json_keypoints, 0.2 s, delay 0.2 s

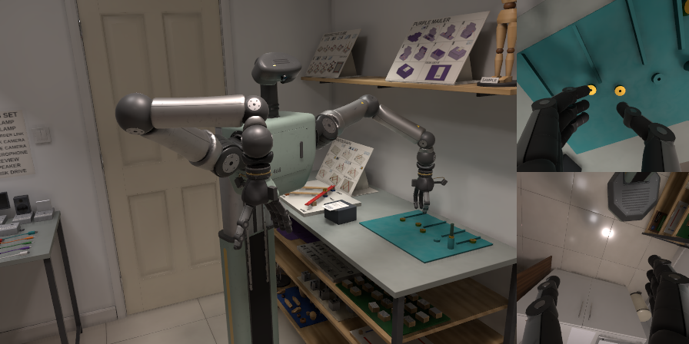R 378 -346 374, 0 -1 -100, 0 100 -1, 126, tips 0 -75 145, 23 74 147, 0 74 147, -23 74 147. L 262 707 109, 0 -1 -100, 66 -75 1, 40, tips 0 30 144, 23 -28 147, 0 -28 146, -23 -28 146. Base. Camera 1104 -965 800, -73 63 -27, 66 75 -5
{"right": {"points": [378.4, -345.2, 494.1, 378.4, -419.1, 374.6, 378.3, -273.0, 373.6], "thumb": [0.0, -75.3, 145.1], "index": [23.0, 73.6, 146.7], "middle": [0.0, 73.6, 146.7], "ring": [-23.0, 73.6, 146.7]}, "left": {"points": [261.7, 707.7, 229.0, 281.6, 684.4, 109.2, 242.1, 729.5, 108.8], "thumb": [0.0, 29.7, 144.4], "index": [23.0, -27.5, 146.6], "middle": [0.0, -27.9, 146.5], "ring": [-23.0, -28.0, 146.3]}, "base": [0.0, 0.0, 0.000]}

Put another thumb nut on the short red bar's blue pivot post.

{"right": {"points": [378.7, -345.4, 494.0, 378.6, -419.2, 374.5, 378.5, -273.1, 373.5]}, "left": {"points": [266.3, 695.7, 223.0, 287.7, 681.5, 103.2, 245.2, 708.1, 102.9], "thumb": [0.0, 20.7, 142.5], "index": [23.0, -21.1, 145.5], "middle": [0.0, -22.4, 145.4], "ring": [-23.0, -23.1, 145.2]}, "base": [0.0, 0.0, -0.001]}
